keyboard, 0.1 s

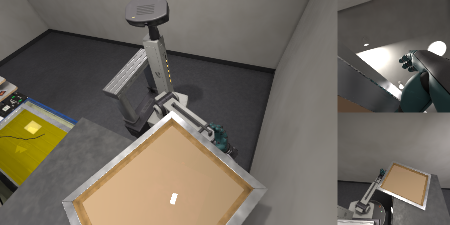R 73 652 290, -79 -53 -30, 33 -79 51, 93, tips 15 -24 116, 21 119 109, 4 118 115, -12 118 111, -28 113 90. Camera 1871, -13 81 58, 99 16 0

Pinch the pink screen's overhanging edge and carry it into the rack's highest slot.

> a3 f1 s3 e1
